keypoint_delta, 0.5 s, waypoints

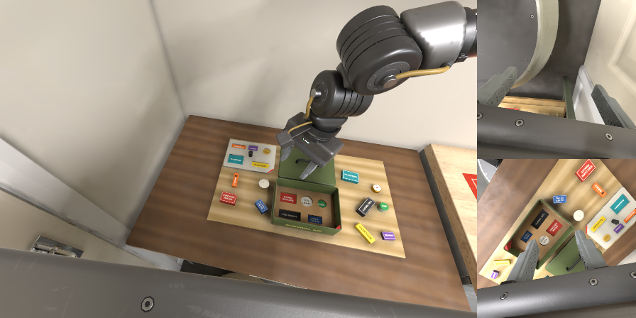R 136 428 283, -14 99 -1, -66 -9 75, 54. L -270 1094 -18, 1 100 9, -94 -2 33, 110. Camera 1519, 0 82 57, 100 0 0

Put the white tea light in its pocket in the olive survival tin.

R496577528437497502520495538 L500500500
